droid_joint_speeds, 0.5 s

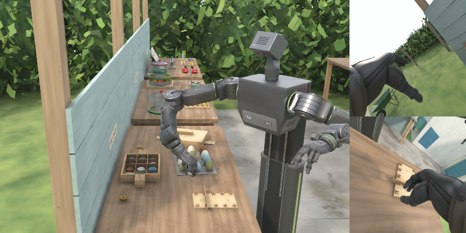R joints 76 43 -95 92 116 -65 -80, 452 -119 105, 0 -1 -100, -46 89 -1, 18, tips 12 24 105, 20 55 105, 5 55 105, -8 34 55, -18 33 50. L joints 125 122 -116 136 61 -36 20, 420 400 321, 57 -5 -82, -82 7 -57, 81, tips 13 11 103, 20 -89 104, 5 -90 105, -8 -34 56, -18 -32 50. Torso joints 785. Base. Camera 1494 976 882, -62 -72 -32, -76 65 0

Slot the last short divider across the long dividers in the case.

[-0.03, -0.58, -0.09, -0.42, 0.05, -0.19, -0.39, 0.75, 0.000, 0.000, 0.000, 0.000, 0.000, 0.000, 0.000, 0.000, 0.000, 0.000, 0.000, 0.000, 0.000, 0.000, 0.000, 0.00, 0.00, 0.00, 0.00, 0.00, 0.00, 0.00, 0.00, 0.000, 0.000, 0.000, 0.000, 0.000, 0.000, 0.000, 0.000, 0.000, 0.000, 0.000, 0.000, 0.000, 0.000, 0.000, 0.000, 0.000, 0.000, 0.000]
